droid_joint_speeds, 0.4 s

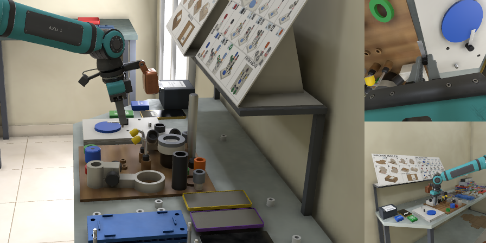R joints -17 -1 110 -10 63 39, 647 147 81, 18 -10 -98, 31 95 -4, 12. Camera 51 -1216 637, 47 81 -35, 87 -49 4

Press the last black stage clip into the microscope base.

[-0.08, 0.14, -0.09, 0.00, -0.07, 0.12, 0.94]
